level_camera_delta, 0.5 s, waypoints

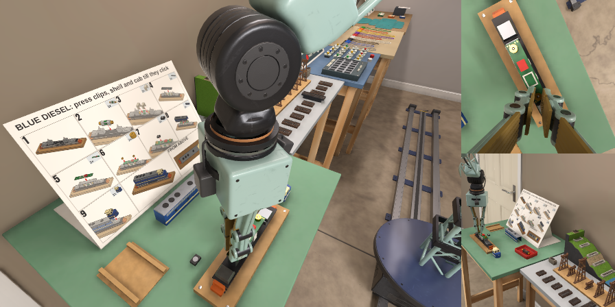R 15 419 256, 0 100 0, 39 0 -92, 12. Camera 505, 1 62 78, 100 -1 0

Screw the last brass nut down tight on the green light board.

R500500500500558500495
